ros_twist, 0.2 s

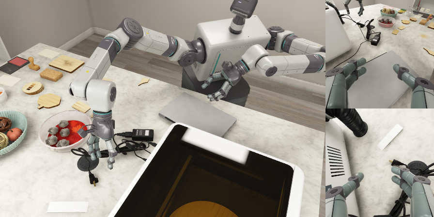R 588 -746 1040, 35 -20 -91, -83 -52 -20, 62, tips 0 -45 146, 12 34 147, -12 35 147. L 403 -270 1074, -4 -81 -59, -100 5 0, 60, tips 0 39 145, 12 -38 146, -12 -38 147. Camera 1132 -696 1748, -70 21 -68, 30 95 0

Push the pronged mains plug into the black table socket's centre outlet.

right_twist: {linear: {x: -0.014, y: -0.038, z: -0.036}, angular: {x: -0.24, y: -0.16, z: 0.69}}
right_gripper: {position: 0.051}
right_thumb: {thumb_x: 0.000, thumb_y: 0.028, thumb_z: 0.000}
right_index: {index_x: 0.000, index_y: -0.012, index_z: 0.000}
right_middle: {middle_x: 0.000, middle_y: -0.023, middle_z: 0.000}
left_twist: {linear: {x: 0.000, y: 0.000, z: 0.000}, angular: {x: 0.00, y: 0.00, z: 0.00}}
left_gripper: {position: 0.060}
left_thumb: {thumb_x: 0.000, thumb_y: 0.000, thumb_z: 0.000}
left_index: {index_x: 0.000, index_y: 0.000, index_z: 0.000}
left_middle: {middle_x: 0.000, middle_y: 0.000, middle_z: 0.000}
